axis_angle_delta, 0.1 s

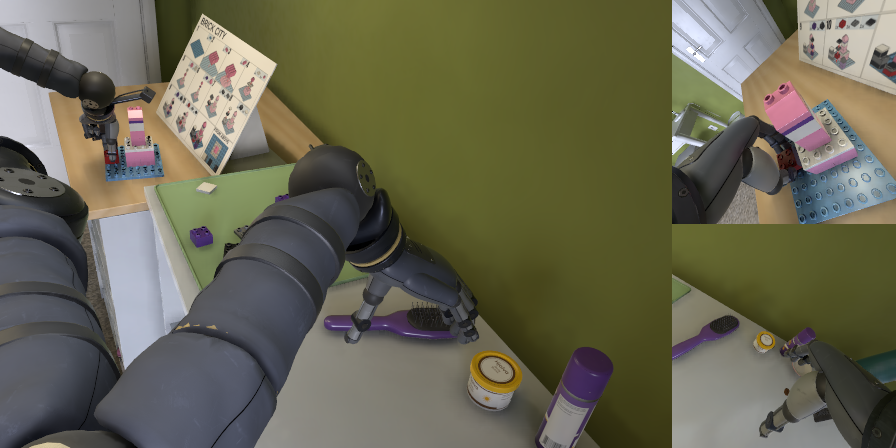R 370 -450 1051, 0 0 -100, 88 -48 0, 96, tips 15 -12 123, 21 106 124, 4 106 125, -13 107 122, -28 104 102. L 480 497 833, 1 0 -100, -36 -93 -1, 25, tips 14 -27 124, 23 -67 125, 6 -68 125, -10 -43 56, -22 -42 51. Base. Camera -37 -701 1492, 62 56 -56, 71 -70 9

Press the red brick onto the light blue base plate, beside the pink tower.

right position: 0.0 0.0 0.0
left position: 0.0 0.1 -0.5; rotation: -0.64 0.55 0.54 0.1; gripper: 1.1; thumb: 0.6 -3.9 -1.8; index: -0.2 2.1 -0.7; middle: 0.0 1.9 -0.8; ring: 0.0 0.1 0.0; little: 0.1 0.1 0.1
base: 0.0 0.0 0.0
